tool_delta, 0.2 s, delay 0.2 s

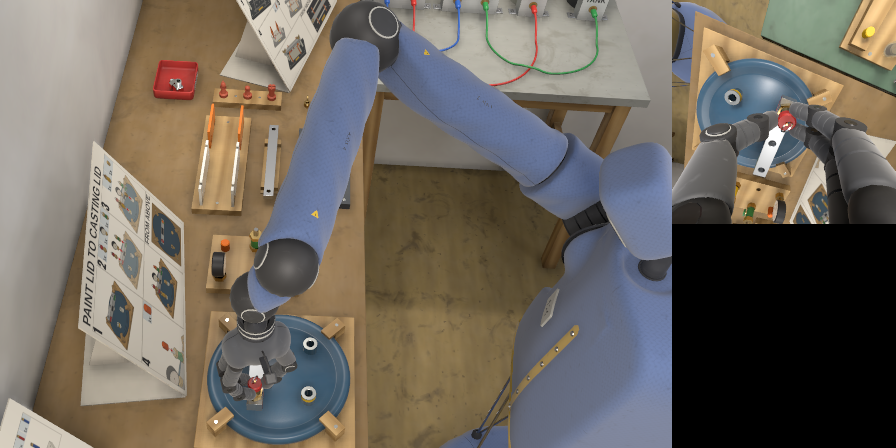R -48 1264 677, 0 100 0, -96 0 -29, 12, tips 0 -18 176, 15 16 177, -15 18 178. Base. Camera 1389, 5 77 64, 100 -7 0

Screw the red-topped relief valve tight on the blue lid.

R499501499500500475509t500495500i500505500m500505500 B500500500
